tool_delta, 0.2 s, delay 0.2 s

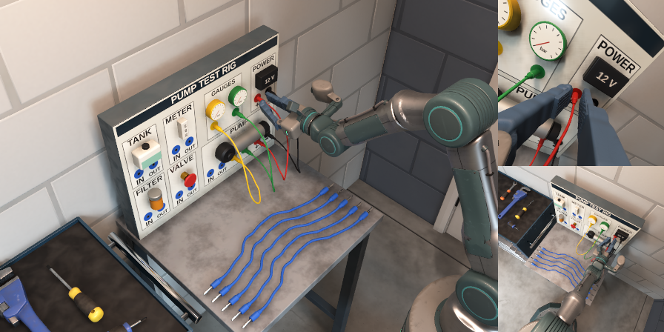R 54 922 1169, -67 9 74, 69 -30 66, 16. Base. Camera 2057, 0 71 70, 100 0 0

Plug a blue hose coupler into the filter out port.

R508503402504490499523 B500500500
